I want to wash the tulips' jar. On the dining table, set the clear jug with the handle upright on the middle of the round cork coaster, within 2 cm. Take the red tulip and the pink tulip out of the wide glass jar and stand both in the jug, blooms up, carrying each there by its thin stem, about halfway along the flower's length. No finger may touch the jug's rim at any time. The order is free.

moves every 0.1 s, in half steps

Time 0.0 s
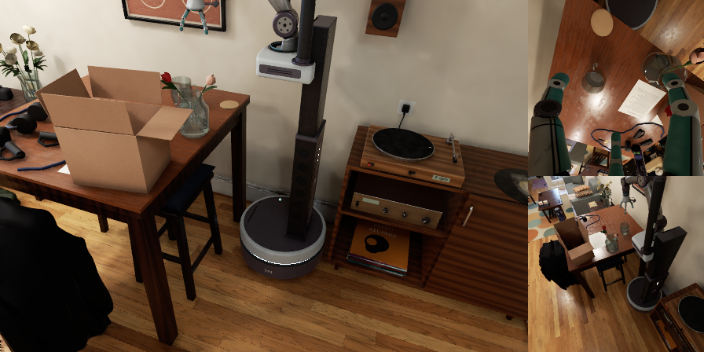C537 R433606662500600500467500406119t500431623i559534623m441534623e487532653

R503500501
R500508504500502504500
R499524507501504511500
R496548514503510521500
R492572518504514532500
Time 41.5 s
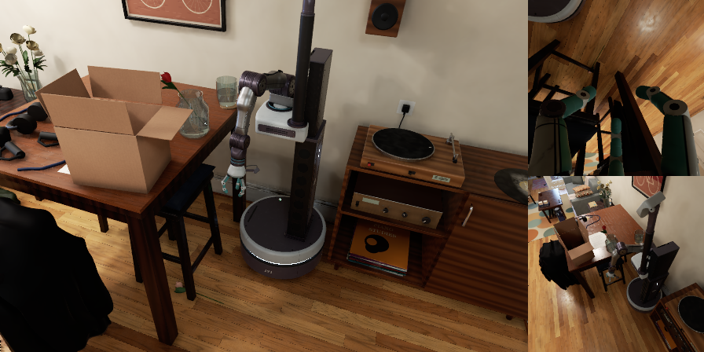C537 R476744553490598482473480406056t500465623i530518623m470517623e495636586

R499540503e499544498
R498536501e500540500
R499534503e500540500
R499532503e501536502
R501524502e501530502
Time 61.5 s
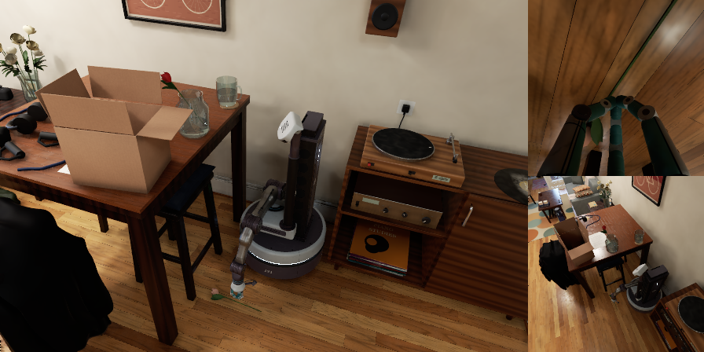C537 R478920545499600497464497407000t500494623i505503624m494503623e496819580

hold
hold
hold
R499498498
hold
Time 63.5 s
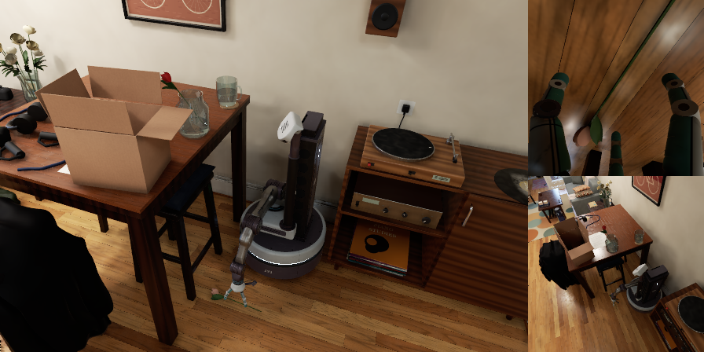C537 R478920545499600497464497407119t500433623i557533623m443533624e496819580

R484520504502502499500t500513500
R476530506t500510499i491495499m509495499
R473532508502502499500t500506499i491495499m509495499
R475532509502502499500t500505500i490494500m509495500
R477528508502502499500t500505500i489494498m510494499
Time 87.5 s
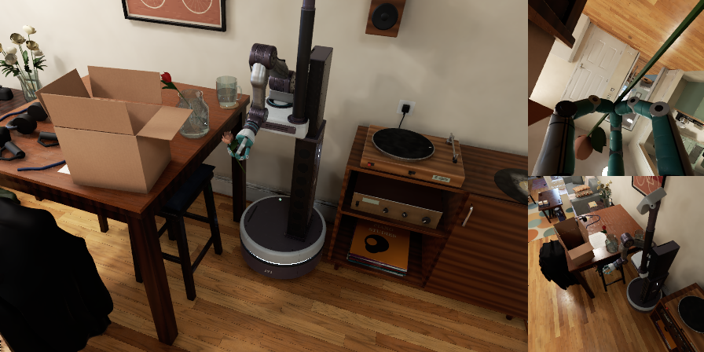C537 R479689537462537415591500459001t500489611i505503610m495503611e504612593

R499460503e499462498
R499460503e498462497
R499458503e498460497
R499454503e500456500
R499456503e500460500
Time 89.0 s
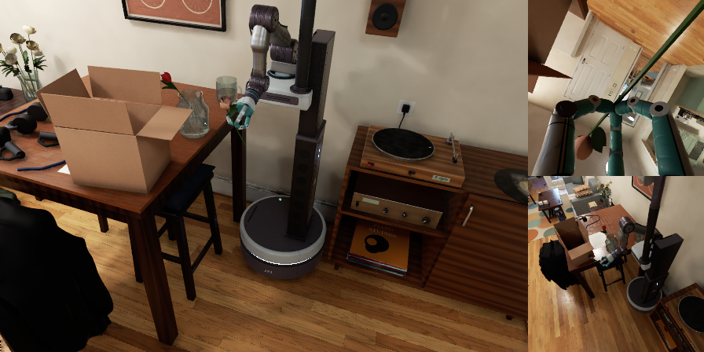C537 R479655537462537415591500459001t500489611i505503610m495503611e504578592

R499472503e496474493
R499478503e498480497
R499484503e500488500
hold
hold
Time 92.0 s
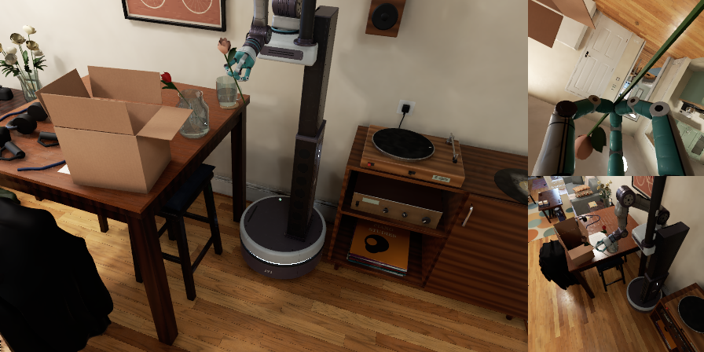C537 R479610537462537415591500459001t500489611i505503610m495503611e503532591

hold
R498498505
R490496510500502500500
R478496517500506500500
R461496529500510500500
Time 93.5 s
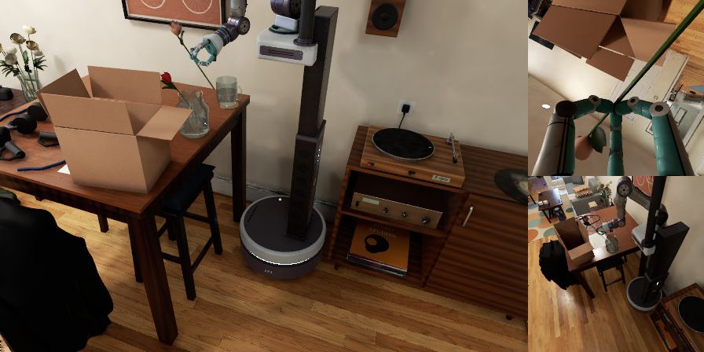C537 R440607568431537438567500426001t500489611i505503610m495503611e486529607

R436496582500524500500
R438498585500526500500
R439500587500526500500
R442500590500526500500
R449502593500526500500
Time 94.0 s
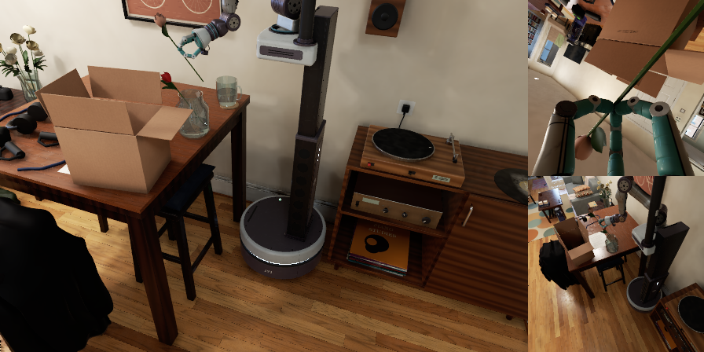C537 R425607589419538455549500413001t500489611i505503610m495503611e478529617

R455506596500526500500
R461508598501524502500
R467512601501524502500
R473514602500526500500
R480516603500526500500
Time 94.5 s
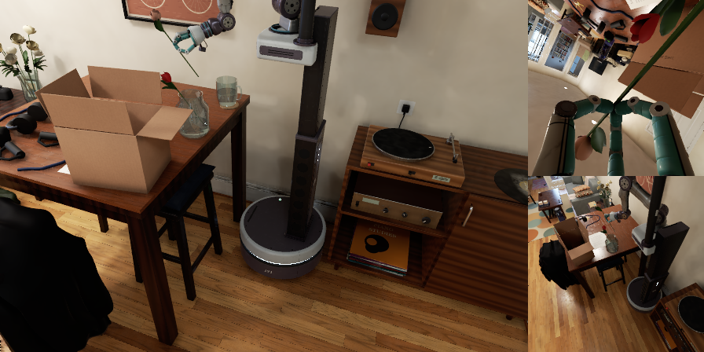C537 R416610614411537474528500404001t500489611i505503610m495503611e470531628

R485516605500526500500
R490518604500526500500
R490518604500526500500
R491518603500526500500
R496518603501524502500
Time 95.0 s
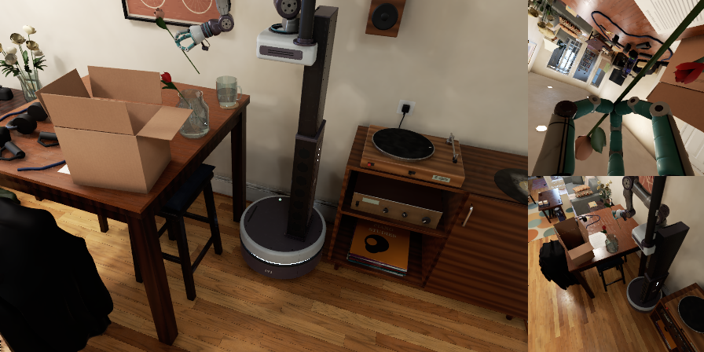C537 R413615640407537494506500400001t500489611i505503610m495503611e465536641

R504520601501524502500
R515520600500524500500
R524520596500524500500
R531520593500524500500
R538520589501524502500
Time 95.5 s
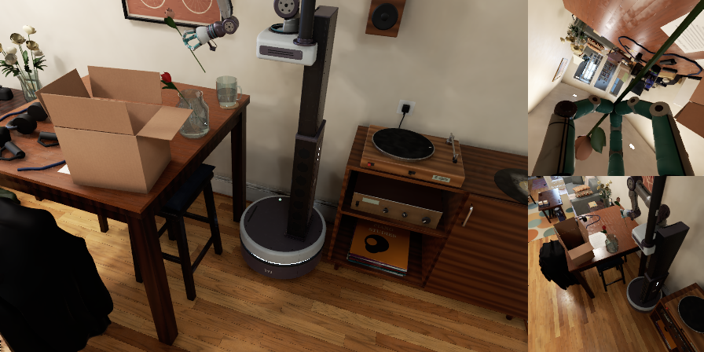C537 R418621664408537514485500401001t500489611i505503610m495503611e461543655

R545520585501524502500
R549522580500524500500
R553520578500524500500
R553520578501524502500
R551520575501524502500
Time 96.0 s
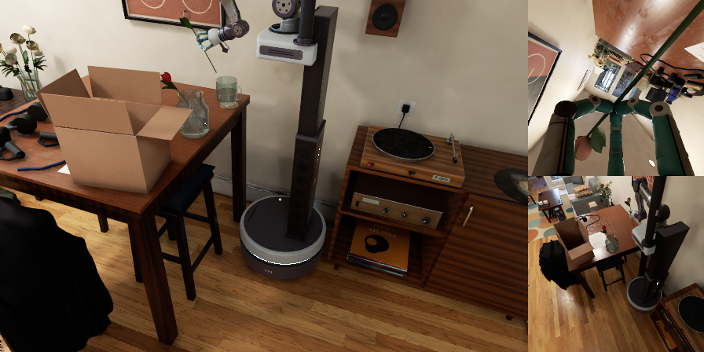C537 R431626684413536533464500407001t500489611i505503610m495503611e461552670

R548518569501522502500
R541516562501520502500
R531512547500516500500
R522508531500510500500
R514502517500506500500
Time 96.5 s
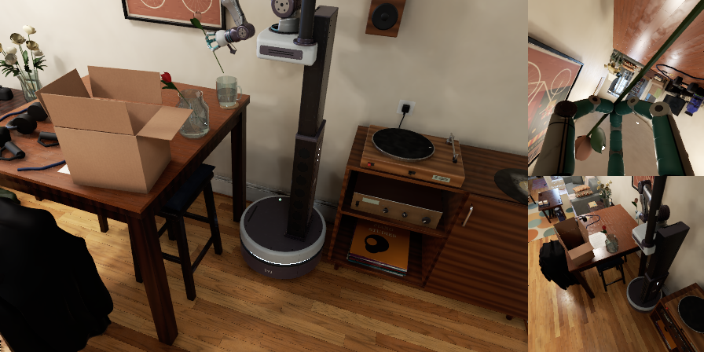C537 R439630696418536545452500412001t500489611i505503610m495503611e464558681

hold
hold
hold
hold
hold
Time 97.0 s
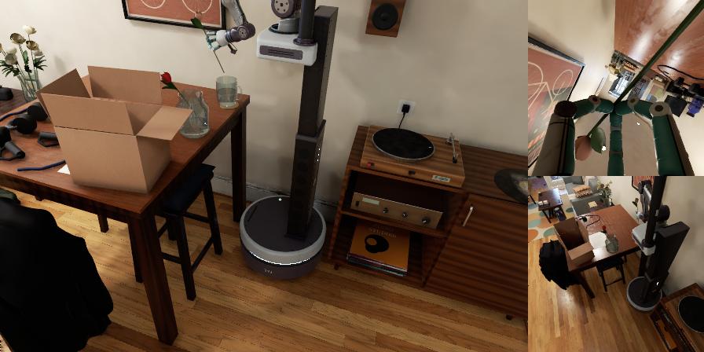C537 R439630696419536546451500413001t500489611i505503610m495503611e464558682

R505500502
hold
hold
hold
R508512498
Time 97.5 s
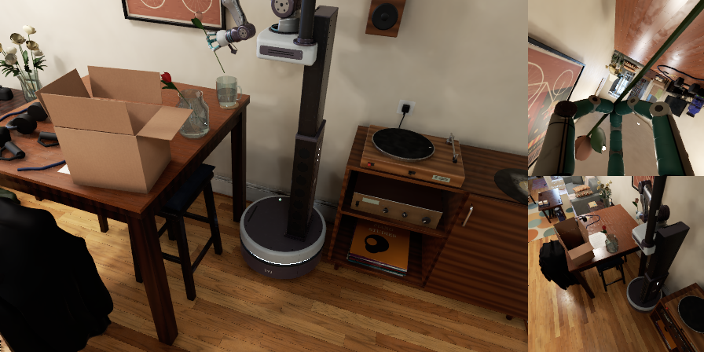C537 R440630696419536546451500413001t500489611i505503610m495503611e464558682

R514528492499500498500
R521544488498500497500
R524554486497500495500
R524556486
R524554486498500497500
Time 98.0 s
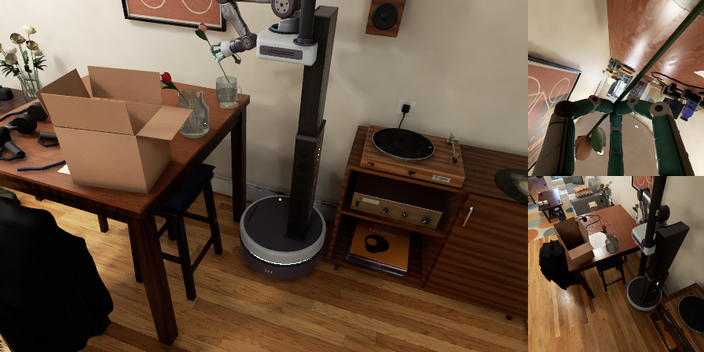C537 R445643692419539545452500412001t500489611i505503610m495503611e463572682

R523552487497500495500
R521550488497500495500
R517546490498500497500
R517542493498500497500
R515538494
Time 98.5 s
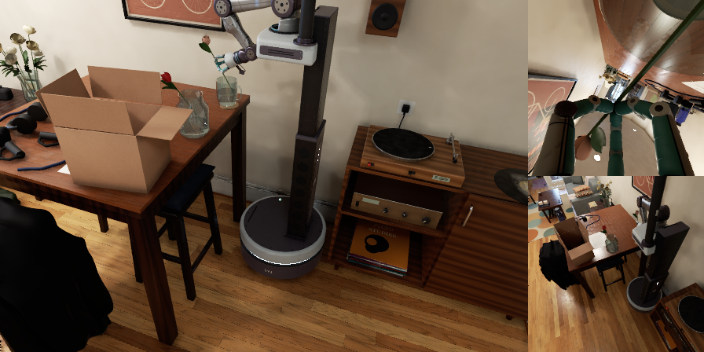C537 R449656689421543543452500412001t500489611i505503610m495503611e463586682

R511534496498500497500
R509530495
R509526495
R508516498499500498500
hold
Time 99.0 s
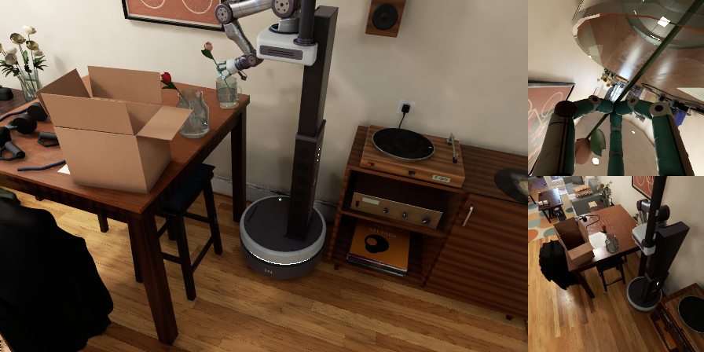C537 R451662688421544543452500412001t500489611i505503610m495503611e464593681

hold
R501500502
Ri496498497
Rt500502499i499499499m502499498
Rt500498500i504503500m496503499
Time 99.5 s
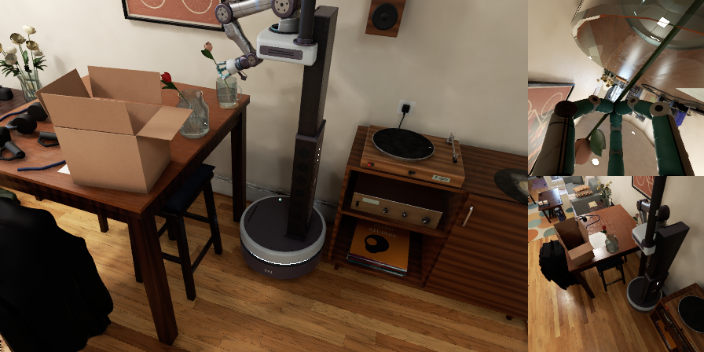C537 R451662688421545543452500412002t500489611i506503610m495503611e464593681

Rt500495501i508505501m491505500
Rm491505500
hold
hold
hold
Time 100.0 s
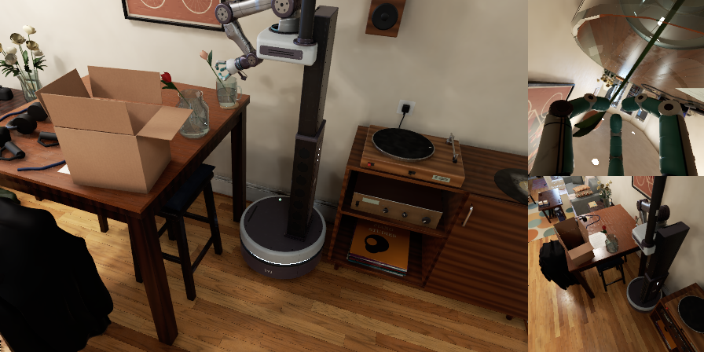C537 R451662688421545543452500412018t500484612i513508611m486508611e464593681

hold
hold
hold
hold
hold
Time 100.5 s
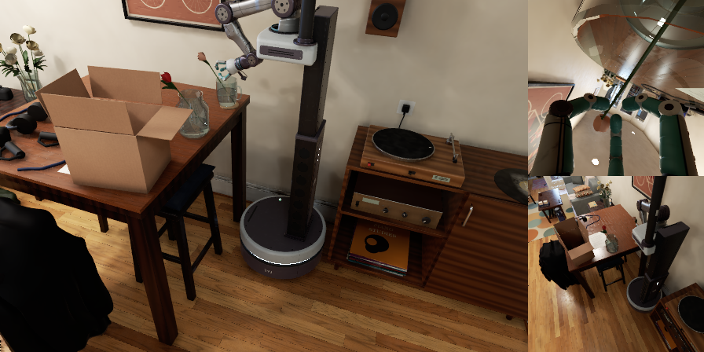C537 R451662688421545543452500412018t500484612i513508611m486508611e464593681

hold
R499484503498500497500t500499500i501501500
R497466502496500493500
R491448500494498490500
R486436499492496486500
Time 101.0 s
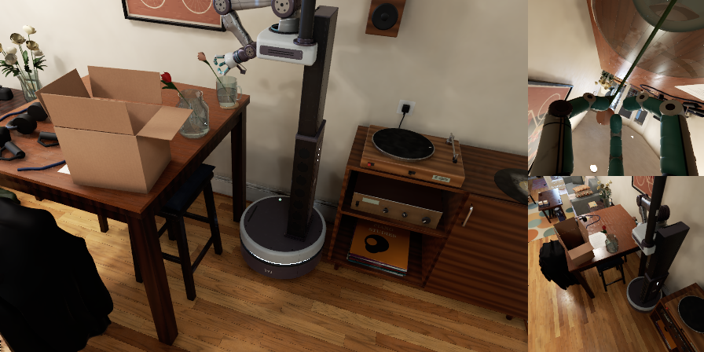C537 R450655688424551540453500412020t500483612i514508612m486508611e462583681

R472426491492492482500
R458424478491486480500
R448430460491482480500
R447440442490478483500
R454460422492474486500
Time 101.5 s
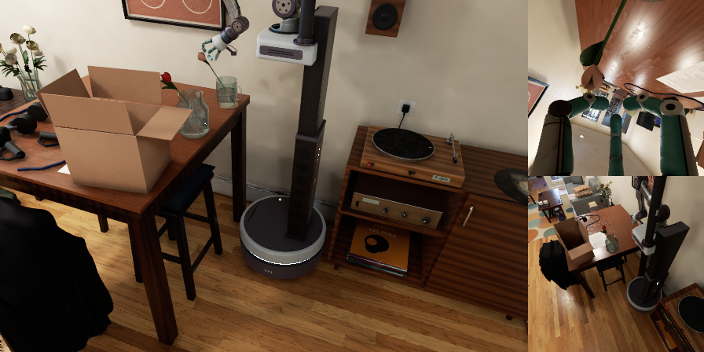C537 R438638678429566525467500406020t500483612i515508612m486508611e463547671

R464480408493472492500
R471492399495472496500
R474496396495470496500
R473498394495470496500
R473498394495472496500
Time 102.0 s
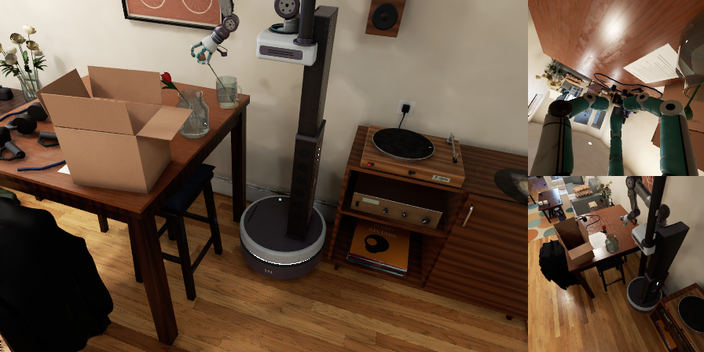C537 R429636651429570503492497400020t500483612i515508612m486508611e463540651

R475498395495474496500
R475498395495474496500
R475498395495474496500
R476500396497476495500
R483510404498478497500
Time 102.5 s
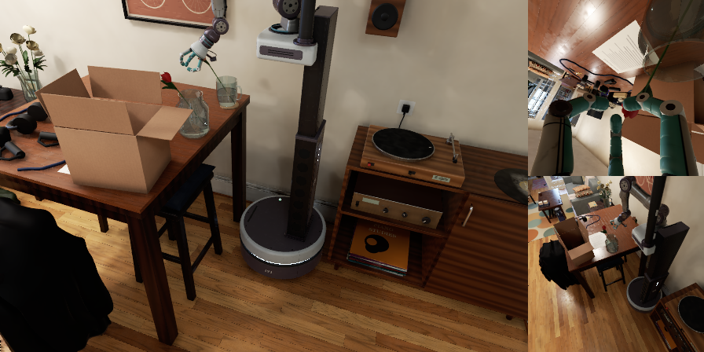C537 R422636624433573486515494401020t500483612i515508612m486508611e465537635

R492522415498480497500
R501536436499486498500
R508546452497488499500
R510544469498492501500
R510534481498494501500
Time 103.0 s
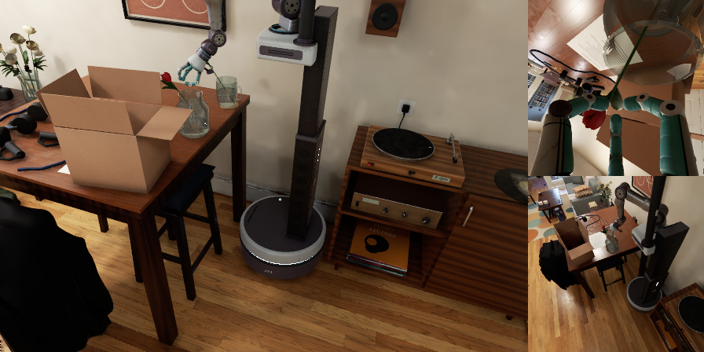C537 R422647610436574478525493404020t500483612i515508612m486508611e463547624

R507518492
hold
hold
hold
hold
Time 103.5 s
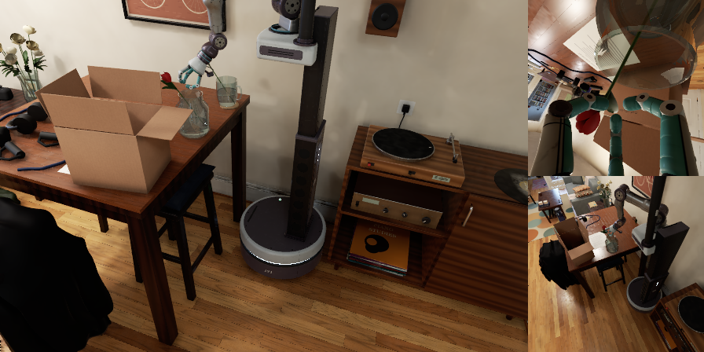C537 R422648609436574477526493404020t500483612i515508612m486508611e463549623

hold
R500500504
hold
hold
R500498504
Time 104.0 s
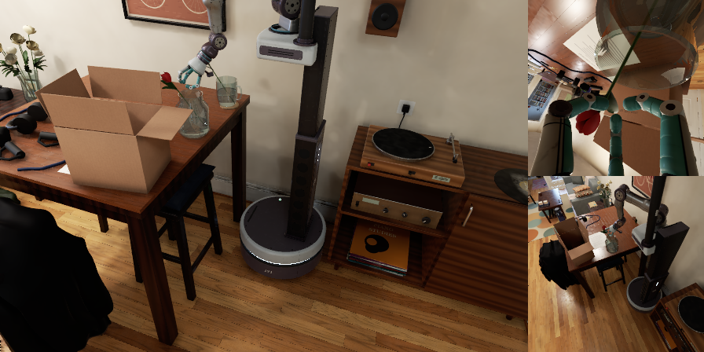C537 R422648609436574477526493404020t500483612i515508612m486508611e462549623

hold
R500500504
R493510504503498498500
R484522504504498495500
R479528503504500495500
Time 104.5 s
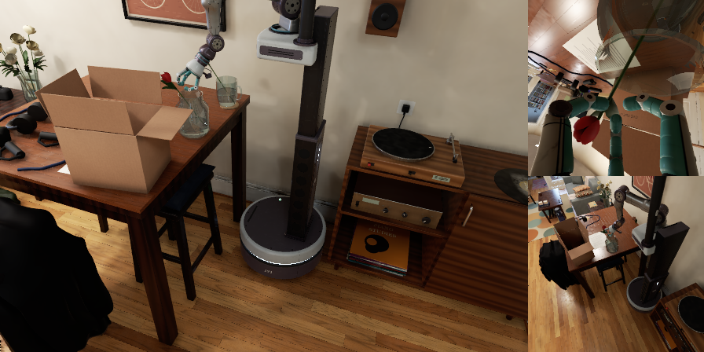C537 R420652609438576478527494404020t500483612i515508612m486508611e462551623

R478526501
R479522500502498499500
R484514500
R491506500500500500500
hold
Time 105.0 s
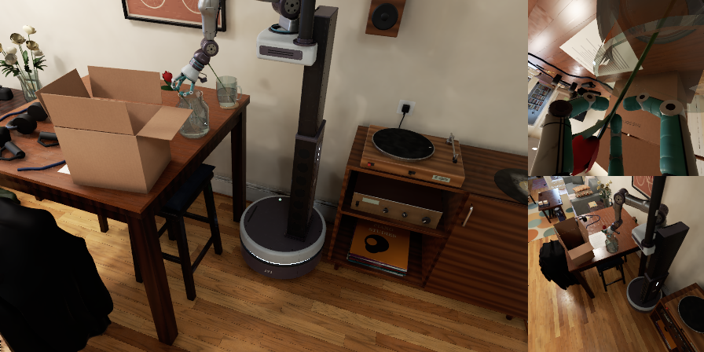C537 R415656608439576479527495404020t500483612i515508612m486508611e460556623

hold
hold
hold
Rt500503500i497499500m502499500
Rt500506500i495497500m504498500
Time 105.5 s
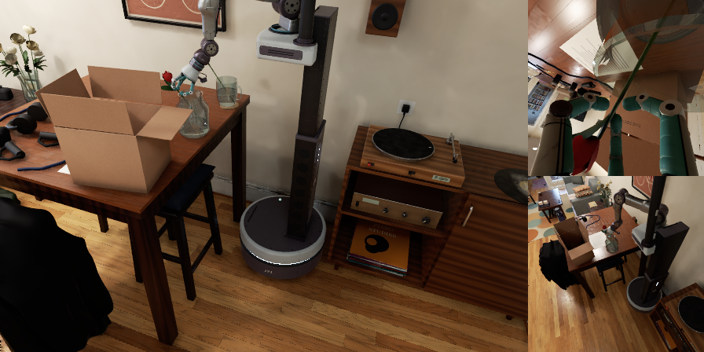C537 R415656608439576479527495404018t500485612i514508612m486508611e460556623

hold
Rt500505500i495497500m504497500
Rt500505500i495497500m504497500
Ri495497500m504497500
Rt500499499i495497499m500500499
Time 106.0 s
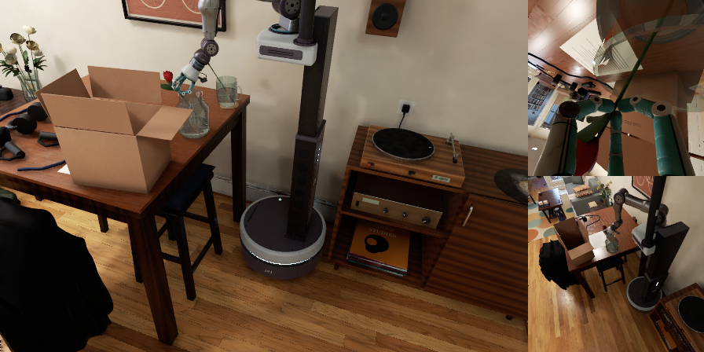C537 R416656608439576479527495404006t500491612i508505613m490506612e460556623

Rt500502498i497498497m503498498
Rt500505496i495497494m506497495
R500500504i496498496m505497497
hold
Rt500504498m502498498
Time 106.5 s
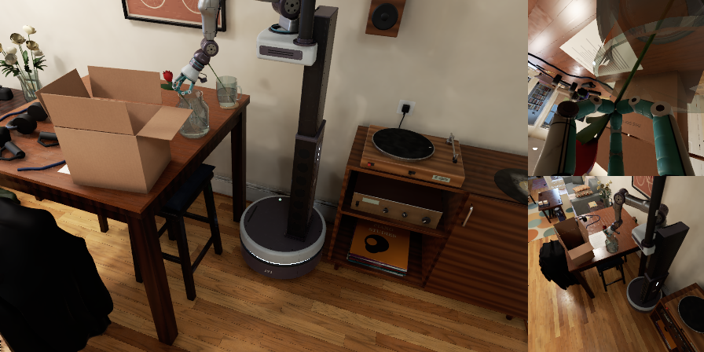C537 R415656608439576479527495404004t500491611i507504611m492504610e460556623

hold
hold
R497490502499500498500
R488480500500502496500
R478470498501504493500
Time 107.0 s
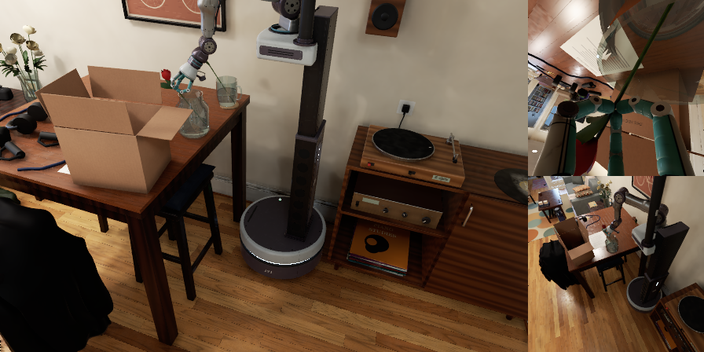C537 R414654608441578480526495404004t500491611i507504611m492504610e461554623

R471464498500504491500i496497496m502498498
R467464498500506488500
R462468498501506486500
R458474498501506486500i497496497m502498499
R455482498500508484500i497496497m502497499
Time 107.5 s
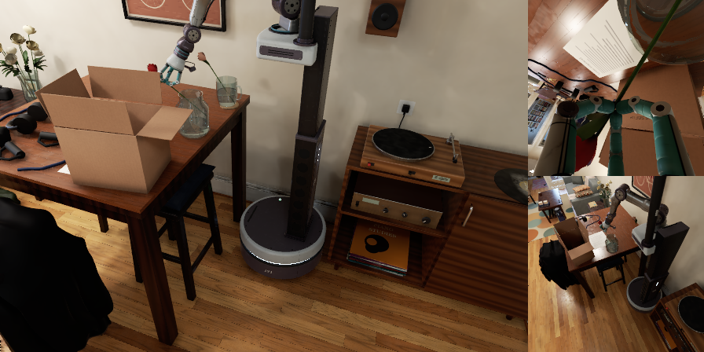C537 R404646606449585484520493402004t500490611i506504611m492504611e462549625

R459490500500510484500i497496497m502497499
R465496503501508486500i497496497m502497498
R479498503501504490500
R493500504
hold
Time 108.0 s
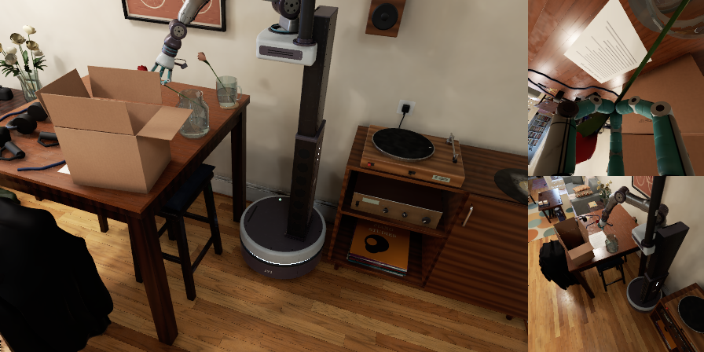C537 R397646606457589487514492401003t500490611i506504611m493504611e460553625

hold
hold
hold
Rm502499498
Rt500500499i500500498m499501499
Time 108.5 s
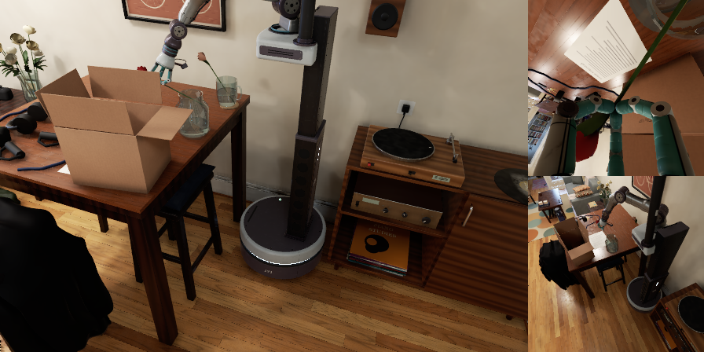C537 R397646606457589487514492401003t500490611i506504611m493504610e460554625

Rt500494500i506504499m493504500
Rt500491501i510506500m491505501
Rt500491501i510506501m491505502
Rt500495500i506503501m495503501
hold
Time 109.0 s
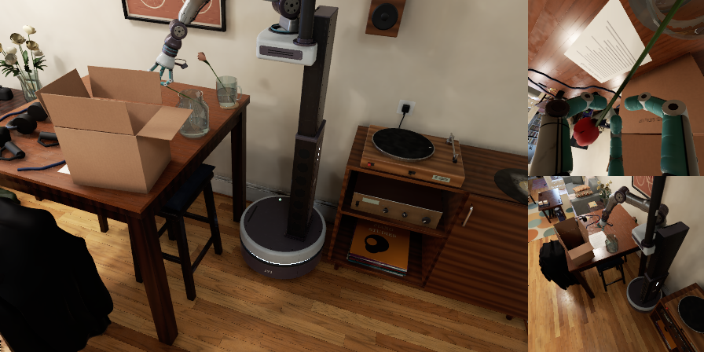C537 R397646606457589487514492401024t500481612i516509611m484509611e460553625

Rt500500499
hold
hold
R515508506
R527518508499500498500
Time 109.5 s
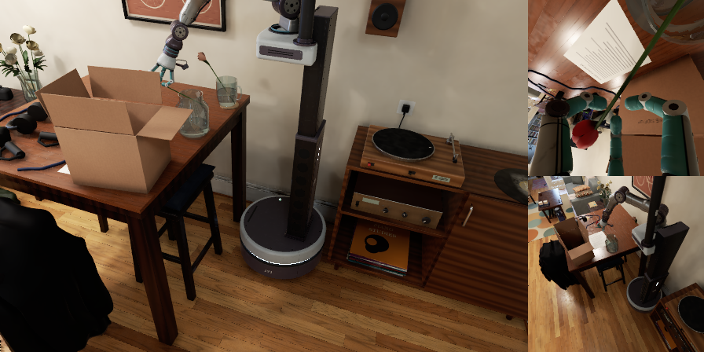C537 R399647606457589487514492401025t500481611i516510611m483510611e460553625

R537526509
R542530509499500498500
R539528508
R532522507
R520512507
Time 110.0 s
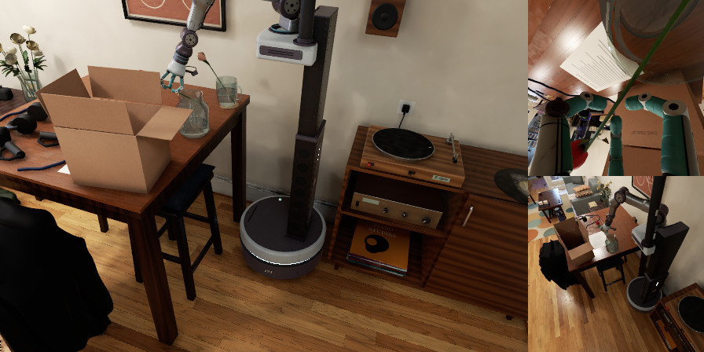C537 R408654607458590486514492401025t500481611i516510611m483510611e460554624

hold
hold
hold
Rt500505500i496498500m504497500
hold
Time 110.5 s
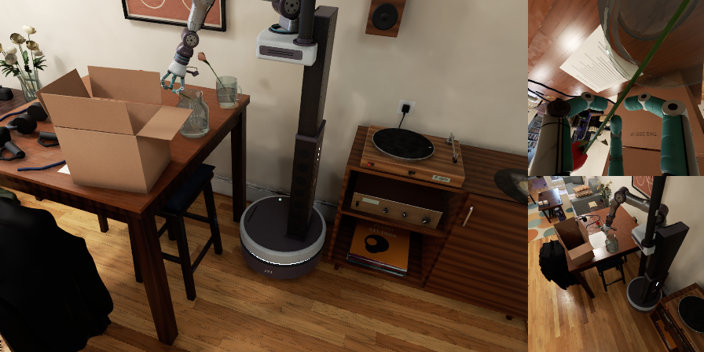C537 R408654607458590486514492401021t500483611i515509611m485509611e460554624

Ri496497500m504497500
Rt500504500i496497500m505497500
Ri496497500m505497500
Rt500503500i496497500m505497500
Rt500504500i495497500m505497500
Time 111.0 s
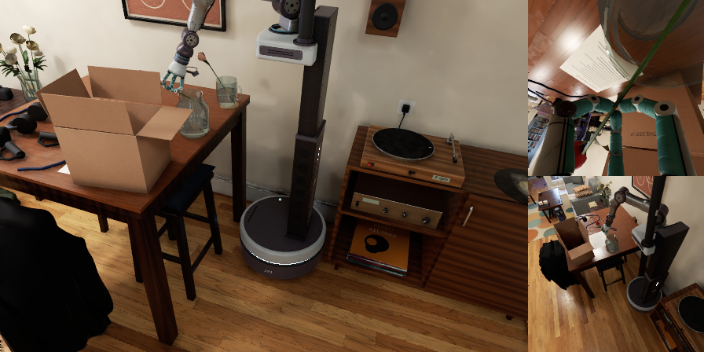C537 R408654607458590486514492401008t500488611i509505611m492505612e460554624

Rt500504500i495497500m505497500
Rt500499500i495497500m500500499
R502500503t500501498i498499497m503498496
Rt500504497i496498496m505497495
Rt500505497
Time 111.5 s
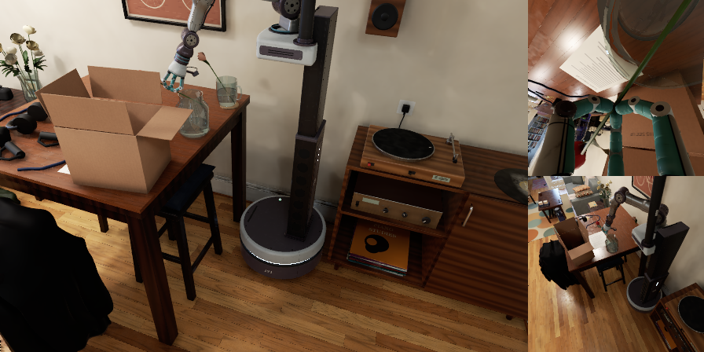C537 R408655607458590486514492401003t500489611i506503610m494503610e460554624

Ri496498497
hold
Rm504498498
hold
hold
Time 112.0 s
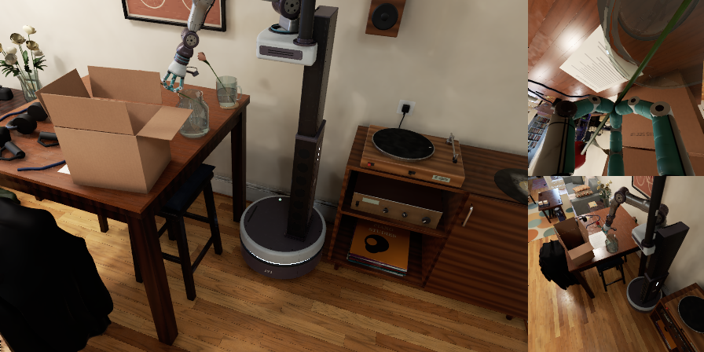C537 R408655607458590486514492401002t500489611i506503610m495503610e460554624

R502488503497500506500
R501478502494500515500
R501468502492500523500
R502462503489500529500
R502458503488500532500
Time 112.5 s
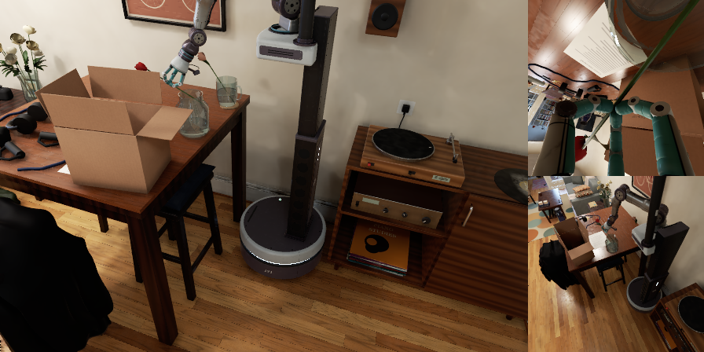C537 R408647607442579481516488402002t500489611i506503610m495503610e462549625

R505456504488500532500
R505452504488500532500
R506450506488500532500
R504448507488500532500
R504448507490500531500
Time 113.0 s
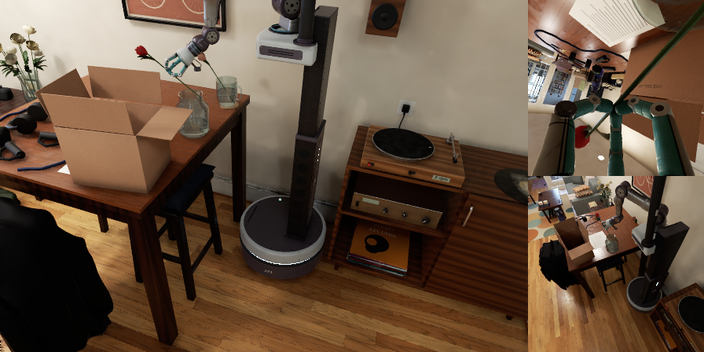C537 R408634607422557474520483403002t500489611i506503610m495503610e463545625

R506456506490500526500
R506464506491500521500
R503480505495500512500
hold
hold
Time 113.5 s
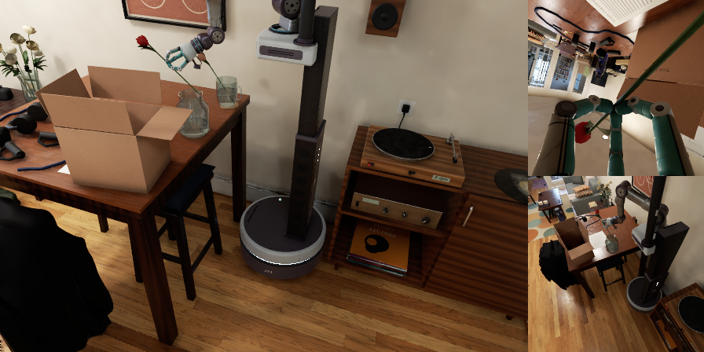C537 R409627607416546472521482404002t500489611i506503610m495503610e464544625

R501488506499500503500
R500474509498500508500
R503460517497502511500
R503454530497506511500
R502464556499512510500
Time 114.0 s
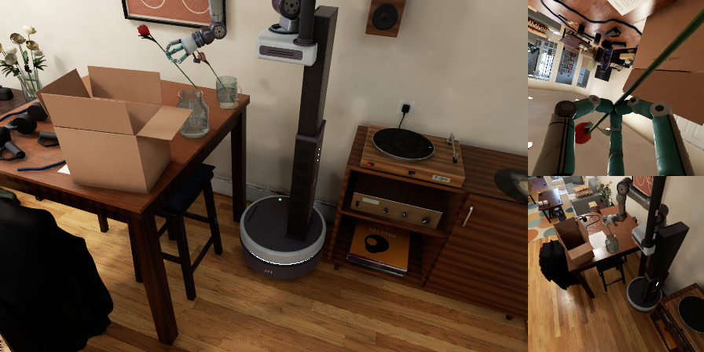C537 R409619612412539474520482404002t500489611i506503610m495503610e465540627

R504480580499516507500
R503492595499520503500
R503496599499522503500
R503498599499522503500
R505498598499522503500
